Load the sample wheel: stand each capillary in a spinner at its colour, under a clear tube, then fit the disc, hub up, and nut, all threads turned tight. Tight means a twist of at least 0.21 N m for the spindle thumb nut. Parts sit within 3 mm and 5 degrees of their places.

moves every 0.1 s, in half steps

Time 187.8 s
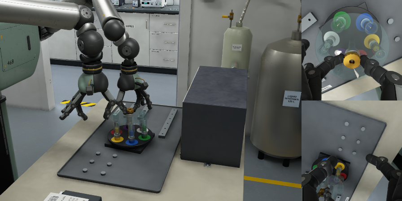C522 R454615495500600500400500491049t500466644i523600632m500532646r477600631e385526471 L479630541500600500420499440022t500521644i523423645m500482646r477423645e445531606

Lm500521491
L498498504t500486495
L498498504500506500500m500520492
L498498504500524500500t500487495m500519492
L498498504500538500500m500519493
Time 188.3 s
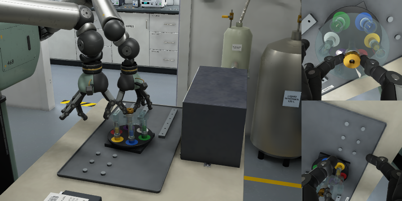C522 R454615495500600500400500491049t500466644i523600632m500532646r477600631e385526471 L479630541499600500416499446022t500521645i523423645m500482646r477423645e444530606

L497498502498528501500m500518493
L497498502498512501500
hold
hold
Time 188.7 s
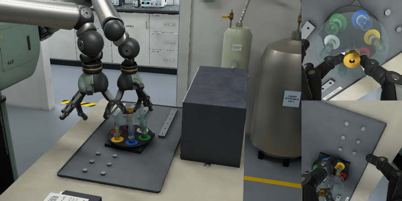C522 R454615495500600500400500491049t500466644i523600632m500532646r477600631e385526471 L479630542499600499410499457022t500521644i523423645m500482646r477423645e444529606

L498498501499500498500t500490497m500514495
L498498501499498498500t500497499m500505499
Lt500501500m500499500
hold
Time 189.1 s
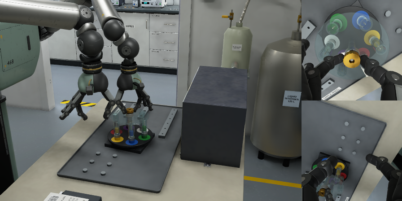C522 R454615495500600500400500490049t500466644i523600632m500532646r477600631e385526471 L479630541500600499411499455024t500522645i523423645m500480647r477423645e444529606

L498498504t500501500
L498496504t500501500m500500499
L498492504500500500500t500503500i500497499m500497500r500497499
L498484504t500508500i500490495m500492500r500490495
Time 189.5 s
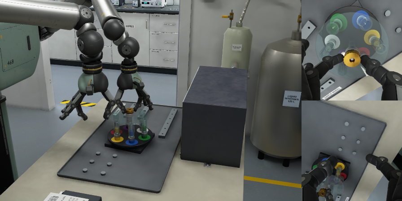C522 R454615495500600500400500491049t500466644i523600632m500532646r477600631e385526471 L479629542500600499410499456029t500525645i523421644m500478646r477421644e443529606

L495472514t500510500i500483491m500489500r500486493
L492460529t500509500i500484490m500491500r500486492
L489448551i500486490r500487492
L487444568i500491493r500489492
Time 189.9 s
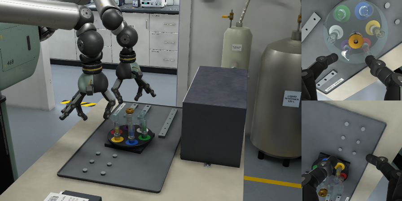C522 R454615495500600500400500491049t500466644i523600632m500532646r477600631e385526471 L478620549500600499410499456048t500534645i523403633m500468646r477404635e442523613

L486444577i500494495r500492494
L483448576503500500500i500497497
L485456569i500498498r500498498
L488466557
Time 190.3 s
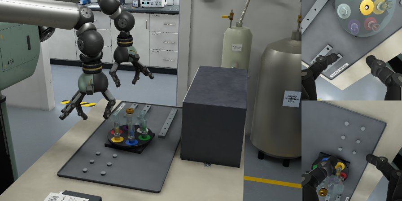C522 R454615496500600500400500491049t500466644i523600632m500532646r477600631e385526471 L475610565500600500410500456049t500534645i523398629m500468646r477399631e439514628

L491478537r500498498
L493488523r500497497
hold
L498498504500498500500
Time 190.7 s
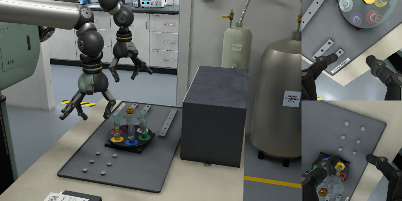C522 R454615495500600500400500491049t500466644i523600632m500532646r477600631e385526471 L474608569500600500410500456049t500534645i523398629m500468646r477399631e437512634

hold
hold
hold
hold
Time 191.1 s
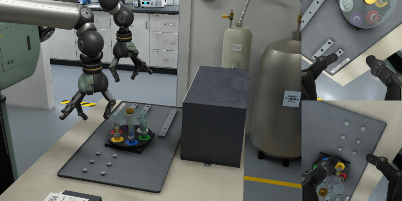C522 R454615495500600500400500491049t500466644i523600632m500532646r477600631e385526471 L474608569500600500411500455049t500534645i523398629m500468646r477400631e437512634

hold
hold
hold
hold
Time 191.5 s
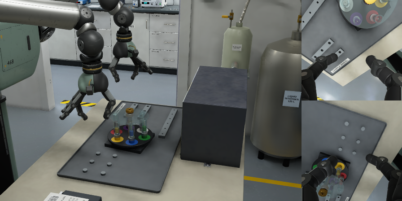C522 R454615495500600500400500491049t500466644i523600632m500532646r477600631e385526471 L474608569500600500411500455049t500534645i523398629m500468646r477400631e437512634

done
